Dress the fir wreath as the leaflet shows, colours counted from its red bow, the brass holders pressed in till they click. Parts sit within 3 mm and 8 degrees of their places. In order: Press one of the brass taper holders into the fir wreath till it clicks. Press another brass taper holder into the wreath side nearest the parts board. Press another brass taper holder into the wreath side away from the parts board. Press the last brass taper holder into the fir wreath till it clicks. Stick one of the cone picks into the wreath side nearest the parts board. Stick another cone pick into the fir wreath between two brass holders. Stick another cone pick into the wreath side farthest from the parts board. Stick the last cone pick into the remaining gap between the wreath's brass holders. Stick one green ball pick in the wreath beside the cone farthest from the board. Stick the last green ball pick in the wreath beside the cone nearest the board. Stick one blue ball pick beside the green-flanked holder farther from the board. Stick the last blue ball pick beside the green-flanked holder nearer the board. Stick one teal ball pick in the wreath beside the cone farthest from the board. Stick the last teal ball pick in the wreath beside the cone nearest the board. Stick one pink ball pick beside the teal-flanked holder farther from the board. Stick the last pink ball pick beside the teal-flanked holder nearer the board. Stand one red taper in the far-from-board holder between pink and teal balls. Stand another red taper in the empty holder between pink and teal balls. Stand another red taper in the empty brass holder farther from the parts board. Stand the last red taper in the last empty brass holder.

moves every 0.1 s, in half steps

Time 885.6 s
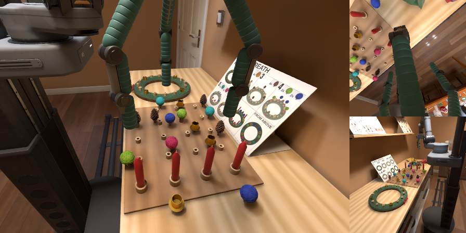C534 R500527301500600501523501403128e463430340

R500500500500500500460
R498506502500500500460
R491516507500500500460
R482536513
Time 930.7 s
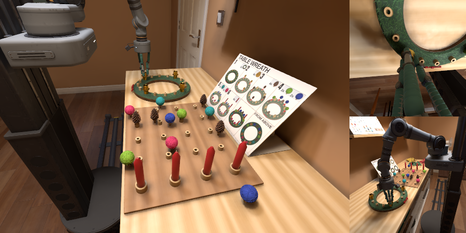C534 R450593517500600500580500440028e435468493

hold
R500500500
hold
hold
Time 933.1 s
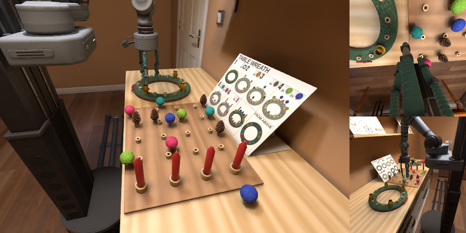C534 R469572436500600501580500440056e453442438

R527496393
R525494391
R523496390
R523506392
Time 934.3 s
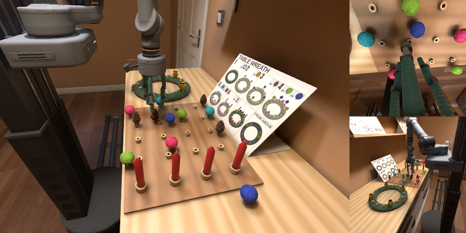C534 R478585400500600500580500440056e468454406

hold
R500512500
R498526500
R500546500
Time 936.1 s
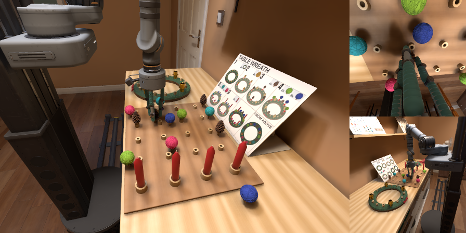C534 R478598400500600500580500440038e473466403

hold
R500488500
R500472500e484474510
R500448502
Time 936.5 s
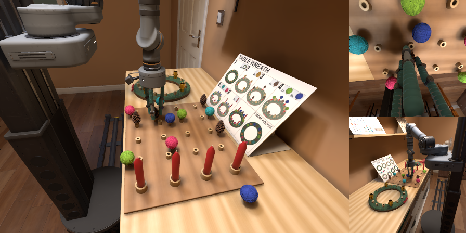C534 R478595400500600500580500440038e472463404

R500426510
R505418535
R511426562
R515444587
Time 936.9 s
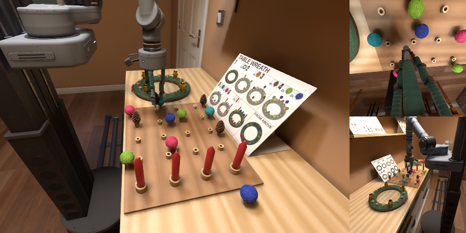C534 R479579407501600500580499440038e465449414

R519464602
R519474610e525468575
R519474610e523474574
R522474609
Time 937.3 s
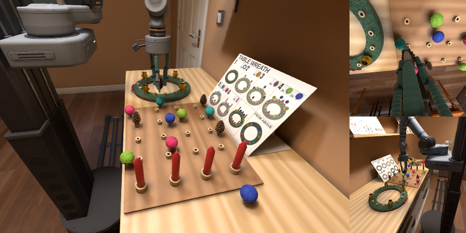C534 R483572429500600499580499440038e465442431

R517474610
R515480612
R518494604
R516528577
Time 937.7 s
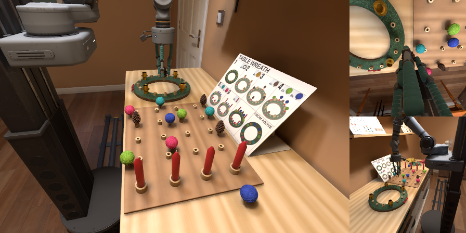C534 R486568450500600499580499440038e461442447

R509558544
R505556519
R501536504
R500518500
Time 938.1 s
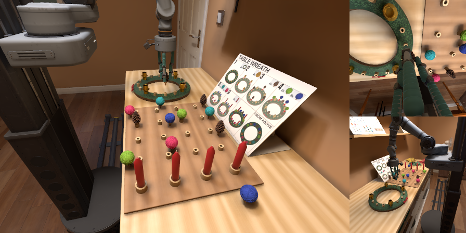C534 R487578459500600499580500440038e466450452

hold
R500500498
hold
R500502500
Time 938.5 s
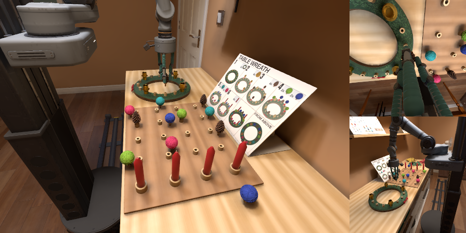C534 R487579459500600500580500440038e467451452

R500512502
R499526504
R499542504
R500550502
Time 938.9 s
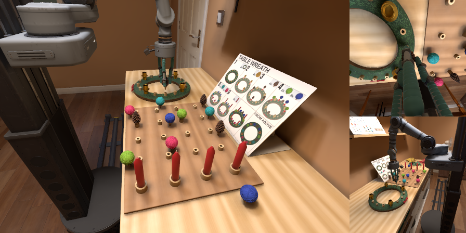C534 R487586459500600500580500440038e469455454

R500542502
R500528500
R500522500
R500522500
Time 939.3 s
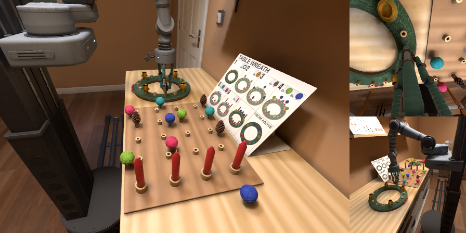C534 R487592459500600500580500440038e473461455

R500514500
hold
hold
R500502500500500500513
hold
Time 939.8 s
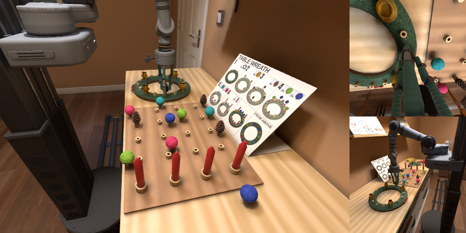C534 R487593459500600500580500440038e473463455

hold
hold
hold
hold
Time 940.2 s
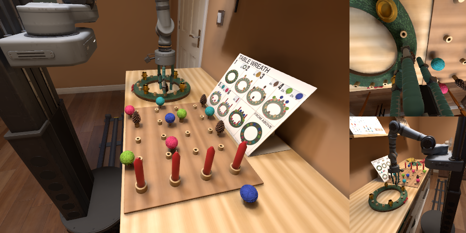C534 R487594459500600500580500440051e473463455

R500494500
R500482500
R502464498500502500500
R503442496500506500500
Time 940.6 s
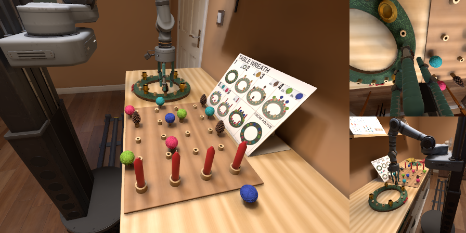C534 R488590459500600500580500440051e472459454

R513430480502510500505
R533434455502512498500
R549452431500514498500e499470443
R559472418500516500500
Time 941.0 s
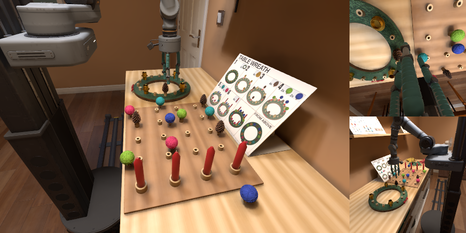C534 R494576451502600501574499433056e469449446

R562486414500516498500
R564492413500514498500
R562492412500512498500
R562490412500512498500
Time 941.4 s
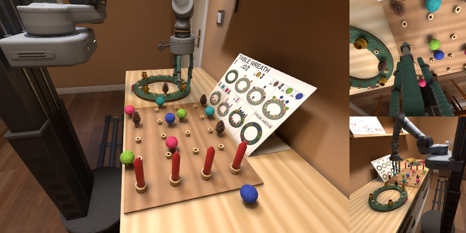C534 R509573430503600501566499425056e476449432

R562490414501514496500
R564490415501514496500
R562490414500514498500
R562490414500514498500
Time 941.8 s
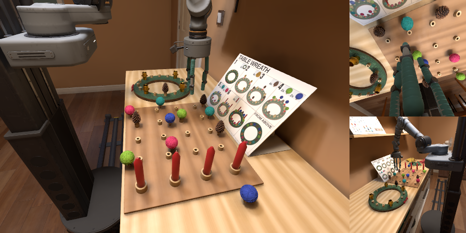C534 R523571412504600502558499418056e483451419

R562490412501514496500
R562488414501512496500
R562490414501512496500
R562490414501514496500
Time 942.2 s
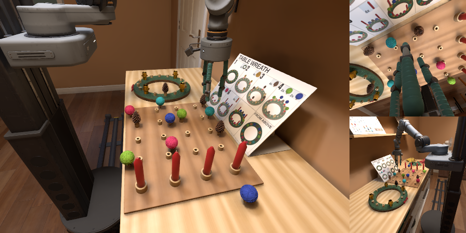C534 R535569396506600502551499414056e490455406

R559504418500514498500
R552528425500512502500
R537554447499508506500
R518572472497504510500
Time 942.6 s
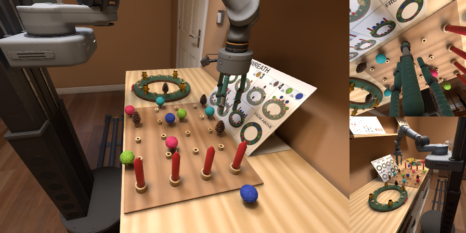C534 R547576380503600502543500410056e499466394

R505566493497502508500
R500546502497500504500
R500524502
hold
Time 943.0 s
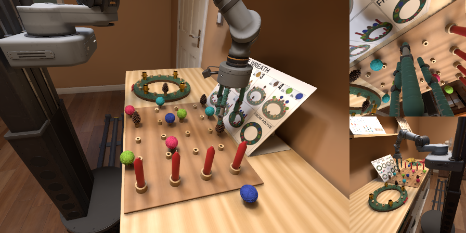C534 R547585380499600500542500409056e504475393

hold
hold
R499512506
R497526508
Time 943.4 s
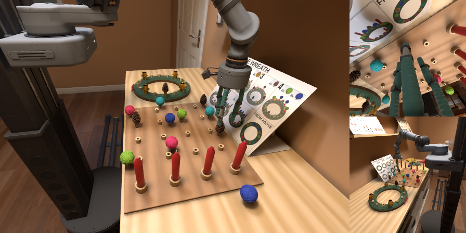C534 R547587381500600500542500409056e504475393

R497546510
R499558508
R499552506
R500534502
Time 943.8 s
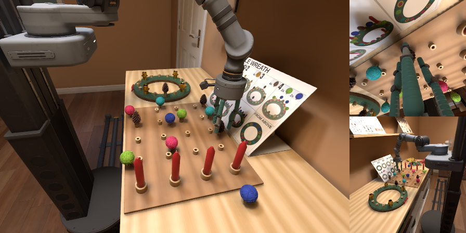C534 R547597382499600500542500409056e505483393

R500516500
hold
hold
R500498500500500500479
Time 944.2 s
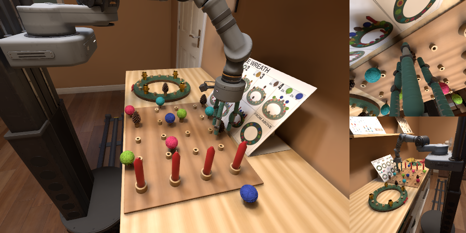C534 R547599382500600500542500409056e506485393

hold
hold
hold
hold
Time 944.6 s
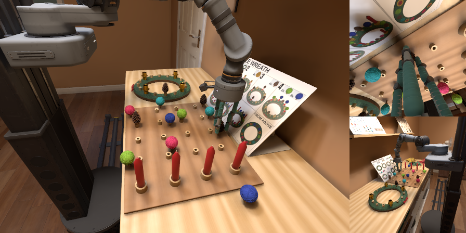C534 R547598382500600500542500409038e506485393

hold
hold
R500490500500500500496
R500474500e491484507
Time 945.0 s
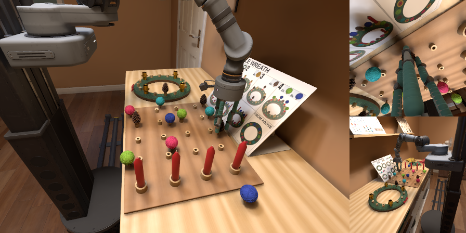C534 R547597382500600500542500409037e506484393

R500450502
R499432508500500498500
R493424531
R487428557
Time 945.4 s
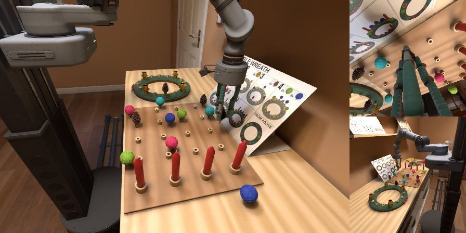C534 R546582386502600500542500409037e502473397

R483450584500500500500
R479474600
R478486606500500498500
R478488602
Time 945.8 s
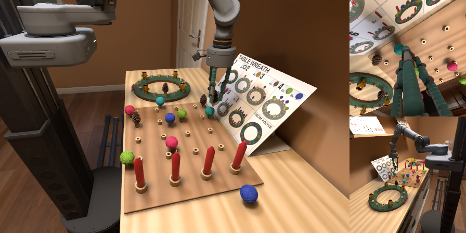C534 R541576407503600500542499409037e497464411

R476488604
R478488604502498500500
R478488606
R478488604502500498500
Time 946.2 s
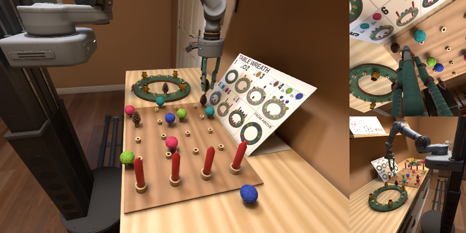C534 R535574429503600501543499410037e492460426

R478488604
R478486604500500498500e467494570
R478486602500500498500
R478488602
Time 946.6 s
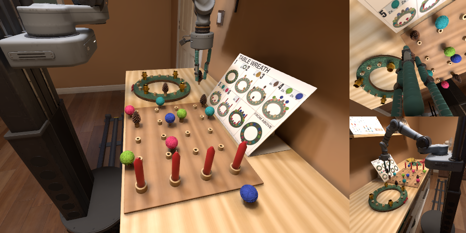C534 R531571449505600501542499409037e485458441

R478488604502500498500
R478488604
R478488606500500498500
R478488604501498496500
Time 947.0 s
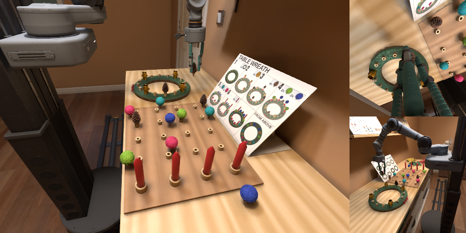C534 R525568474506600501542498409037e479458454

R478488604
R478488602502500498500
R478500602
R479514596
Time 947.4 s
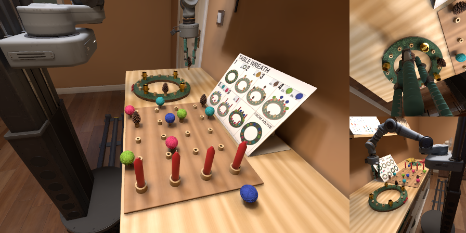C534 R519567496507600501543498410037e473461466

R484540566499500506500
R491560535498500514500
R500554510500500512500
R502536500
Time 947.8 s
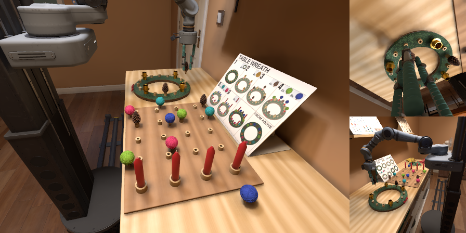C534 R518578503500600500542500409037e476473473

R500516498
hold
hold
hold
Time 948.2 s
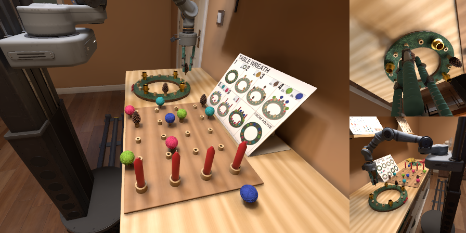C534 R517579503500600500542500409037e477474473

hold
hold
R498512502
R499528504
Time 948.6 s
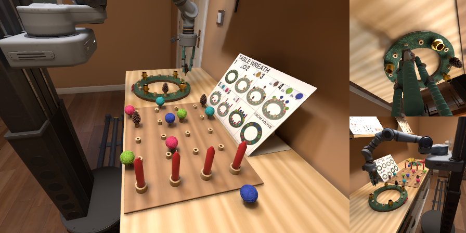C534 R517581503500600500542500409037e477475473

R499544504
R500550502
R500542502
R500530502
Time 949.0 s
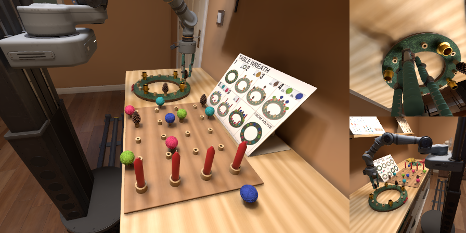C534 R517589503500600500542500409037e479482474

R500522500
R500520500
R500514500
hold
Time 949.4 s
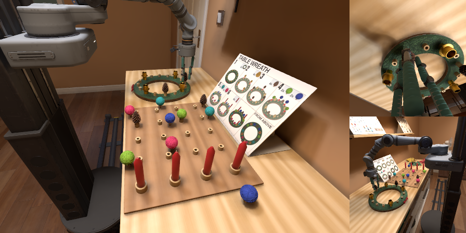C534 R517593504500600500542500409037e479485475

hold
R500502500500500500514
hold
hold
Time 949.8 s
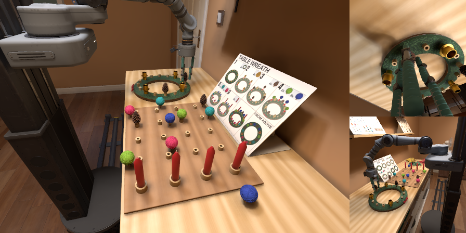C534 R517594503500600500542500409045e479485474

hold
hold
hold
R500498500
R500488500
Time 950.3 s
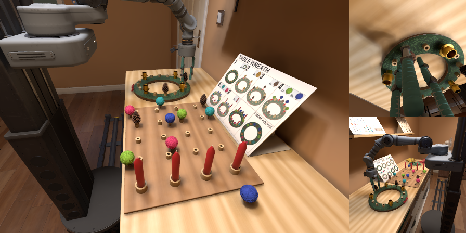C534 R517594504500600500542500409051e479485474

R500474498
R501452496504508501500
R501438492510516500506e489444482
R506440475514522498500
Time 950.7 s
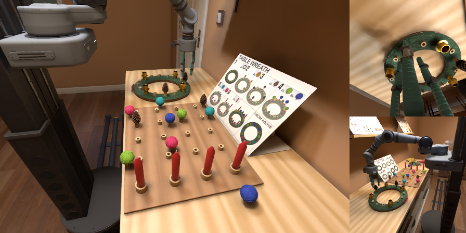C534 R517586503500600503539502408051e477477472

R507452455518528499500
R513474429520532501500
R518494412520532501500
R519504402520530499500
